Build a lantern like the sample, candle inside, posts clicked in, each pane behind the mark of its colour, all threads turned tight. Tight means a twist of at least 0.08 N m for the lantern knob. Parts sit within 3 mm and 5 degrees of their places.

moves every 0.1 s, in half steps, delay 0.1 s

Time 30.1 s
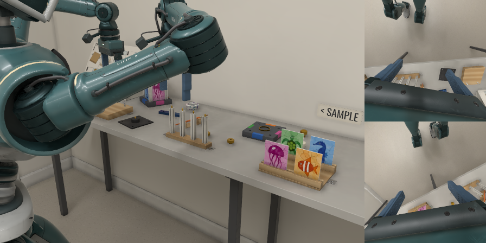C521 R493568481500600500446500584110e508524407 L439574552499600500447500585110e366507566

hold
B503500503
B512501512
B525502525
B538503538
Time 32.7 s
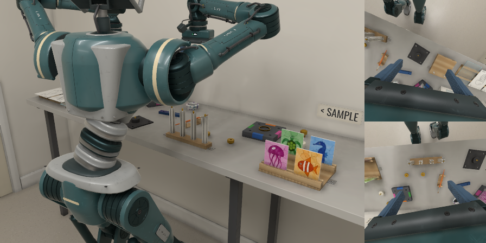C521 R517570574500600500415500552110e563526513 L431574613499600500413500550110e361507591

R595550474500526500477
R599552472500532500500
R600552470500534500485e527532432
R602552471500536500500e521528438
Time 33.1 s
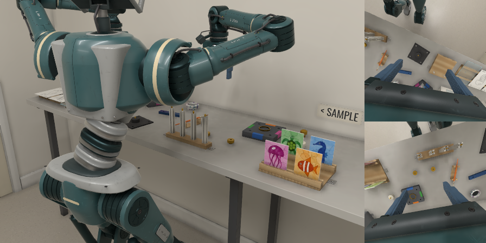C521 R534579569500600501425499566087e569533503 L432574613499600500413500550110e361507591

R601550473500538500489e516528443
R601550473498540498500
R599550474500540498489
R597552474500540500500
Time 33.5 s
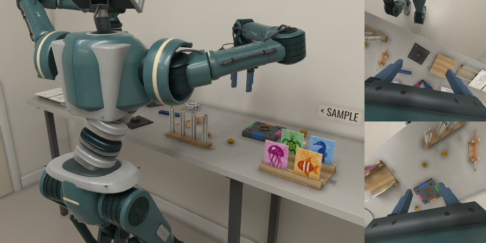C521 R556590564500600500446499584067e573539490 L432574613499600500413500550110e361507591

R597550472500540500497
R599550472500538498500
R601552473500538498500
R599552472500536498500
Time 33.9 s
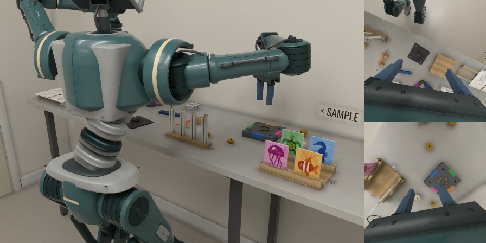C521 R577601558500600501472499596056e574545483 L432574613499600500413500550110e361507591

R599552472500532498500e501512494
R595558474500528500500
R589564477500524500500
R570570481500518498500
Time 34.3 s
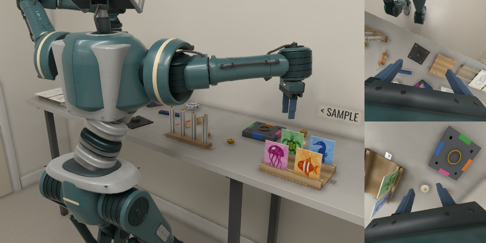C521 R598612553500600501496499600056e574548482 L432574613499600500413500550110e361507591

R548568487500510498500
R523552494500504498500
R506532499
R500516502
